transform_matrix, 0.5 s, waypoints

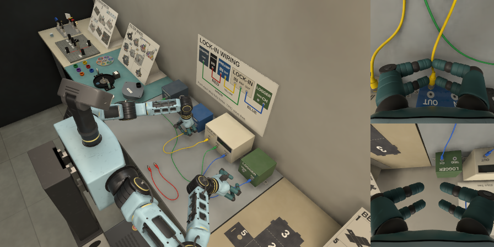R 475 -331 195, 81 -12 -57, 14 99 0, 24, tips 19 -20 109, 19 20 109, -19 19 109, -19 -20 109. L 580 140 34, 1 0 -100, -13 99 0, 0, tips 19 7 109, 19 -8 109, -19 -12 109, -19 13 109. Base. Camera -59 -693 1194, 42 55 -72, 80 -60 0
right matrix: -0.563 0.145 0.814 0.475 0.085 0.989 -0.117 -0.331 -0.822 0.003 -0.569 0.195; gripper: 0.024; thumb: 0.019 -0.020 0.109; index: 0.019 0.020 0.109; middle: -0.019 0.019 0.109; ring: -0.019 -0.020 0.109
left matrix: -0.992 -0.128 0.012 0.580 -0.128 0.992 0.001 0.140 -0.012 0.000 -1.000 0.034; gripper: 0.000; thumb: 0.019 0.007 0.109; index: 0.019 -0.008 0.109; middle: -0.019 -0.012 0.109; ring: -0.019 0.013 0.109
base: 0.000 0.000 0.000

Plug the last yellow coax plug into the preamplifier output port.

right matrix: -0.563 0.144 0.814 0.475 0.085 0.990 -0.116 -0.331 -0.822 0.004 -0.569 0.195; thumb: 0.019 -0.021 0.109; middle: -0.019 0.020 0.109
left matrix: -0.991 -0.129 0.019 0.586 -0.129 0.992 0.001 0.140 -0.019 -0.002 -1.000 0.028; thumb: 0.019 0.005 0.107; index: 0.019 -0.003 0.106; middle: -0.019 -0.009 0.107; ring: -0.019 0.009 0.107
